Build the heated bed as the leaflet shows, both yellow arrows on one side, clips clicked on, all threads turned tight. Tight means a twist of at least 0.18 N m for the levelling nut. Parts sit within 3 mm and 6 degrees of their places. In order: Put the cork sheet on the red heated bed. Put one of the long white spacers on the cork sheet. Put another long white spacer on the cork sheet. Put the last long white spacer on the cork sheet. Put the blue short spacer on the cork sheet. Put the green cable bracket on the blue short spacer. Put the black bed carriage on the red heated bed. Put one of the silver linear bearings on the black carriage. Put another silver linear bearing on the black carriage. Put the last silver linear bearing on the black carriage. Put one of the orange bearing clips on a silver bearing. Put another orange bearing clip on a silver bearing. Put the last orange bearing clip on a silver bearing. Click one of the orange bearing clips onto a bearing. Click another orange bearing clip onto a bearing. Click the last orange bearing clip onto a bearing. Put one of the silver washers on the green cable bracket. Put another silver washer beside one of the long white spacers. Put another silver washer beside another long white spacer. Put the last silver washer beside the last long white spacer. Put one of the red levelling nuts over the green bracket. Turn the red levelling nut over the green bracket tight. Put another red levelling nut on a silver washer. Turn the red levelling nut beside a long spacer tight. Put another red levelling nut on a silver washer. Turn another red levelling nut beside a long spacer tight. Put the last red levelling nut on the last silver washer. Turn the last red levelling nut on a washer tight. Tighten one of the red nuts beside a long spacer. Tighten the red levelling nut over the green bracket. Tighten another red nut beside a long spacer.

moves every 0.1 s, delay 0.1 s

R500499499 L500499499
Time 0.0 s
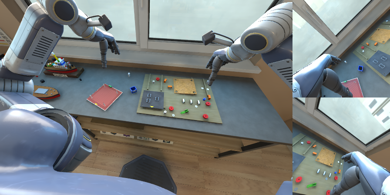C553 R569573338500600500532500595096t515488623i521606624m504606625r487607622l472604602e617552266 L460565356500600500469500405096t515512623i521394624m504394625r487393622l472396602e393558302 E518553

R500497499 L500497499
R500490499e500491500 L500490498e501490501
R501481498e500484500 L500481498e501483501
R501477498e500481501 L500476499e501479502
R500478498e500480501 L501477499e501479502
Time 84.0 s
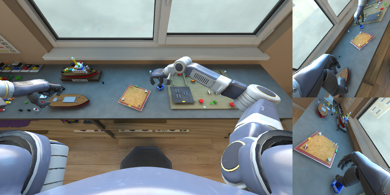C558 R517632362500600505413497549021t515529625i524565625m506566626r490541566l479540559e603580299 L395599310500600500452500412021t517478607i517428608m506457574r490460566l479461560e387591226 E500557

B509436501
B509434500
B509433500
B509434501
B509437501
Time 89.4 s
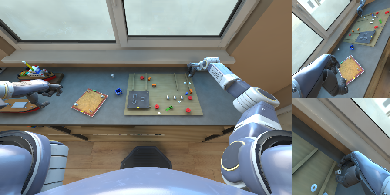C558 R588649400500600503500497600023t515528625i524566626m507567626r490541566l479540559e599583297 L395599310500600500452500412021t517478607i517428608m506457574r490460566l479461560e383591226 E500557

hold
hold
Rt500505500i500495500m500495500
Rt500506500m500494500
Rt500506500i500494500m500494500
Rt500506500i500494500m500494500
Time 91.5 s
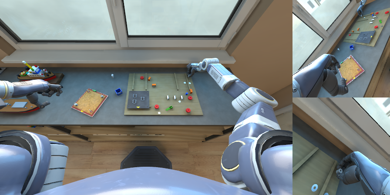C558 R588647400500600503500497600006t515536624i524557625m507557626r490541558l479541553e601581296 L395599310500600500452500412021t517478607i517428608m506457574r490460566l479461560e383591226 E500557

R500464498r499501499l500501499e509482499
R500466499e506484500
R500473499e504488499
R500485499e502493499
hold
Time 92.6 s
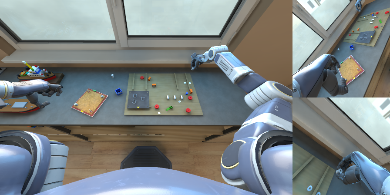C558 R588631400500600503500497600006t515536624i524557625m507557626r490542557l478542552e602573295 L394599310500600500452500412021t517478607i517428608m506457574r490460566l479461560e381591225 E500557

B493543500
B491551500
B490554499
B491550499
B493541500
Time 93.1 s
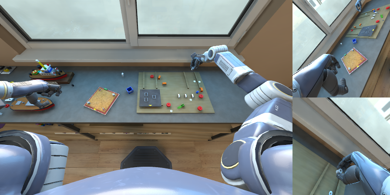C558 R588630400500600503500497600006t515536624i524557625m507557626r489542557l478542552e605573296 L395599310501600500452500412021t517478607i517428608m506457574r490460566l479461560e384591225 E500557

B495528500
B498513500
hold
hold
hold
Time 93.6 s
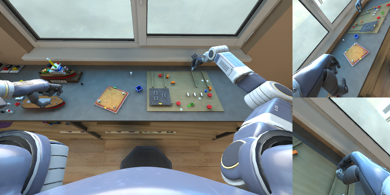C558 R589631400500600503500497600006t515536624i524557625m507557626r490542557l478542552e605573296 L395599310501600500452500412021t517478607i517428608m506457574r490460566l479461560e384591226 E500557

hold
hold
hold
hold
hold
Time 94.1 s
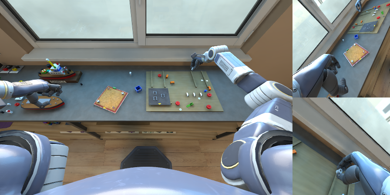C558 R588631400500600503500497600006t515536624i524557625m507557626r490542557l478542552e605573296 L395599310501600500452500412021t517478607i517428608m506457574r490460566l479461560e384591226 E500557

R490500494500495500500
R478499487500490500500
R466499481500489500500
R459499477500489500500e506502493
R454499476500489500500e504501495
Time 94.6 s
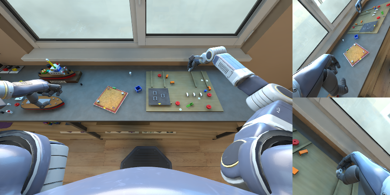C558 R577631394500600503486497599006t515536624i524557625m507557626r489542557l478542552e607575293 L395599310500600500452500412021t517478607i517428608m506457574r490460566l479461560e383591226 E500557

R454499476500489500500t501510497m499495497r500501499e502501497
R454500475500488501500e500501500
R454500475500488501500l500500499
R454499475500489500500
R454499475499489500500
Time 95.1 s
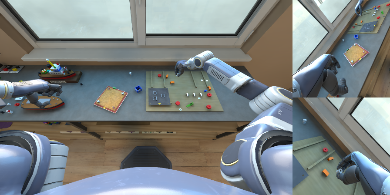C558 R552631381499600503465497594005t515536624i524557625m506557625r490543556l478542551e607576292 L395599310500600500452500412021t517478607i517428608m506457574r490460566l479461560e383591226 E500557

R454500475499489500500e493500508
R454500476500488500500e492499509
R454499476500488501500e490501510
R454499475500489501500e487502512
R454499475500489500500e485503513
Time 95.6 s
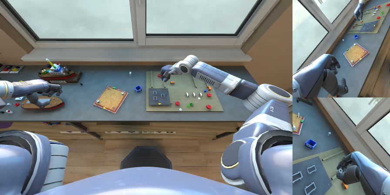C558 R529631370499600502448497585005t515536624i524557625m506557625r490543556l478542551e604576296 L395599310500600500452500412021t517478607i517428608m506457574r490460566l479461560e383591226 E500557

R455499475500489500500e482502515
R455500476500489501500e481501515
R454500476500488501500e478501516
R454499475500488500500e475501517
R455499475500489500500e474501516
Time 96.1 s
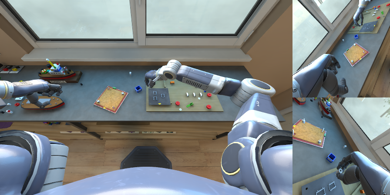C558 R501631355498600502429497570005t515536624i524557625m506557625r490543556l478542551e591577305 L395599310500600500452500412021t517478607i517428608m506457574r490460566l479461560e384592226 E500557

R455499475500489501500e473501515
R455499475500489501500
R455500476500489500500
R455499476500489500500
R454499475500489501500e463498512
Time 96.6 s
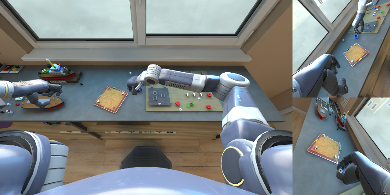C558 R478631343498600501417497556005t515536624i524557625m506557625r490543556l478542551e578578312 L395599310501600500452500412021t517478607i517428608m506457574r490460566l479461560e384591226 E500557

R455500475500488501500t500510497i499494498m500496499e462497510
R455500476500488500500e460497508
R457502476501489500500
R465511480501489501500
R475520486500490501500
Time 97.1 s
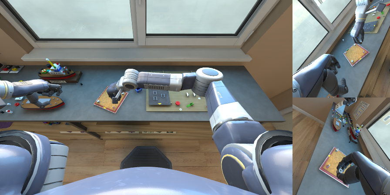C558 R453631330498600501407498536005t514537624i524556625m506557626r490543556l478542551e557576317 L395599310501600500452500412021t517478607i517428608m506457574r490460566l479461560e384591226 E500557

R488521493500493501500t501510497
R497517497500496501500t501511496m500495497
R501510499m500494497
hold
hold
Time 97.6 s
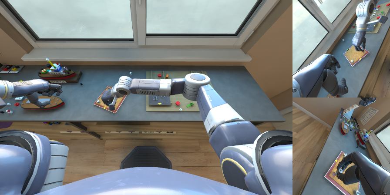C558 R446641326497600500403497525005t514537624i524556625m506557625r490543556l478542551e550582315 L395599310500600500452500412021t517478607i517428608m506457574r490460566l479461560e384591226 E500557

Rm500495498
hold
hold
R502499499
hold
R502499499
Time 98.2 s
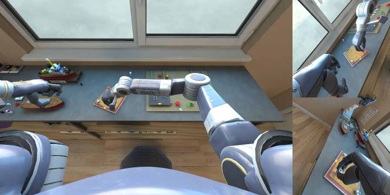C558 R446641327497600500403497525005t514537624i524556625m506557625r490543556l478542551e551582315 L395599310501600500452500412021t517478607i517428608m506457574r490460566l479461560e384591226 E500557

hold
hold
hold
R501501499501500501500
R501503499502500503500
R501504499
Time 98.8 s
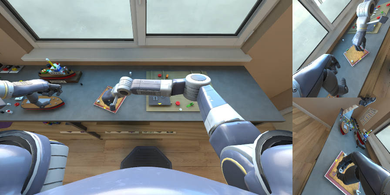C558 R446641327496600501403496525005t514537624i524556625m506557625r490543556l478542551e551582315 L395599310501600500452500412021t517478607i517428608m506457574r490460566l479461560e384591226 E500557

R501504499e500499500
R501504500
R501503500
R501502499
hold
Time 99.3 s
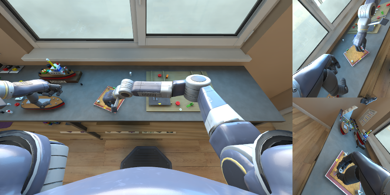C558 R446644327494600502403494525005t514537624i524556625m506557625r490543556l478542551e552584314 L395599310501600500452500412021t517478607i517428608m506457574r490460566l479461560e384591226 E500557

hold
R501506499
R500513499t502511497i498493498
R500515499
R501513499t502508498i499495498m500496498
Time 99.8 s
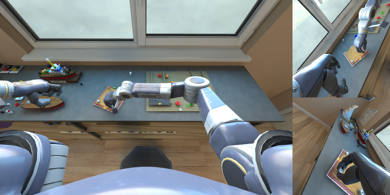C558 R446647327494600502403494525005t514537624i524556626m506557625r490543556l478542551e551585314 L395599310501600500452500412021t517478607i517428608m506457574r490460566l479461560e384591226 E500557

R501507499t500503499i500498499m500499499
Rt500500499i500501500m500501500
Rt500498499i500503500m500503500
Rt500497500i500504500m500504500
Rt500496500i500504500m500504500
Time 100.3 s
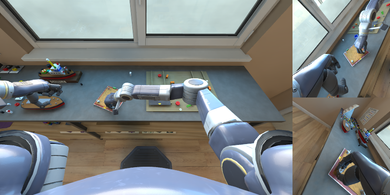C558 R446650327494600502403494525009t514535624i524559626m506559625r490543556l478542551e551587313 L395599310501600500452500412021t517478607i517428608m506457574r490460566l479461560e384591226 E500557

Rt500494500i500506500m500506500r500498503l501498504
Rm500504500r501497504l500499503
Rr500499505l501498506
R501500499r500500503
Rt501500501r500500502l500500503
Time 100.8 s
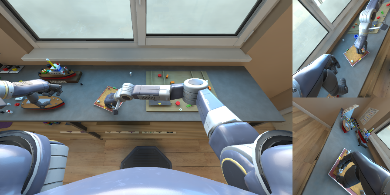C558 R446650327494600502403494525022t514528624i524565625m506565625r490541561l478539556e551587313 L395599310501600500452500412021t517478607i517428608m506457574r490460566l479461560e384591226 E500557

Rr500500502l500500502
Rr500500502
Rr500500502l501500502
Rr500500502
R501497499r500500502l501500501
R501486499
R502473499500501500500t500499500i500501500m500501500r500499501e503486506
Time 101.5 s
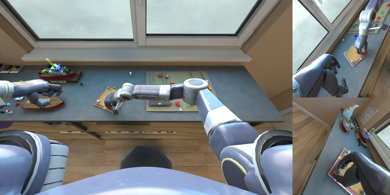C558 R446649327494600502403494525021t515529625i524565625m506565625r490541565l479539559e551586313 L395599310501600500452500412021t517478607i517428608m506457574r490460566l479461560e384591226 E500557

R510463501500504500500e510480508
R521459503500507500500
R536471507500510500500
R548486509500513500500
R554496510499514499500e545501491
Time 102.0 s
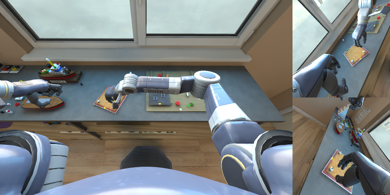C558 R457633329494600503407494537023t515528625i524566625m506566625r490540566l479539560e566580315 L395599310501600500452500412021t517478607i517428608m506457574r490460566l479461560e384591226 E500557

R554499510499514499500e545500488
R554500511500514499500e544501484
R554500510500513499500e542503480
R553499510500513500500e541502477
R554500510500514500500e539500475
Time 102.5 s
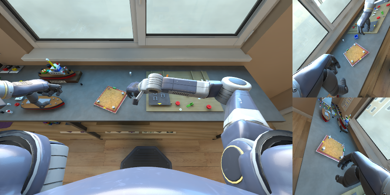C558 R484632335496600504419494558023t515528625i524566625m506566625r490540566l479539560e586581307 L395599310501600500452500412021t517478607i517428608m506457574r490460566l479461560e384591226 E500557

R554500511500514499500
R554500511499514499500
R553499510499514500500
R553499510500514500500e528496470
R554500511500514499500
